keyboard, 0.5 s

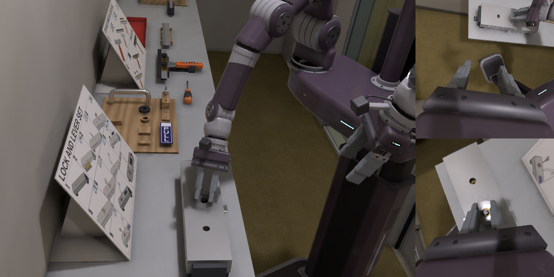R 56 772 871, -12 80 -58, -98 -2 17, 26. L 324 499 683, -33 93 14, 3 -13 99, 60. Base. Camera 879, 5 56 83, 100 -8 0

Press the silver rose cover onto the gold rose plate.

R> d1 f13 w1 L> d1 r1 w1
